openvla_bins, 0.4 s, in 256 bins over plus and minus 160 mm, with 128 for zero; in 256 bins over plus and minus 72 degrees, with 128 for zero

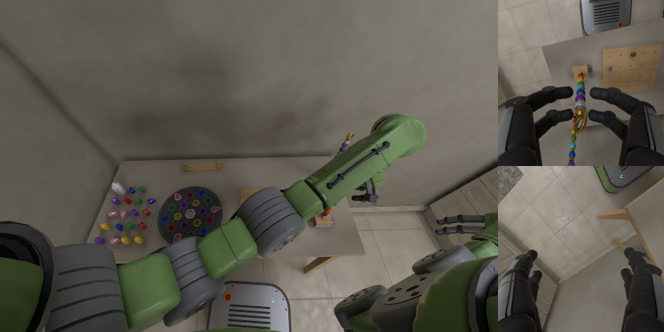R 646 218 574, 0 58 81, -83 -46 33, 126, tips 18 -74 147, 18 74 147, -18 74 147, -18 -74 147. L 298 83 602, 0 58 81, -98 -17 12, 21, tips 18 19 130, 18 -18 131, -18 -18 130, -18 19 130. Base. Camera 814, 0 -58 -81

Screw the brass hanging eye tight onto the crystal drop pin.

128 128 128 128 128 128 255 128 128 128 128 128 128 128 128 128 128 128 128 140 125 130 127 78 58 42 128 128 128 128 128 128 128 128 128 128 128 128 128 128 128
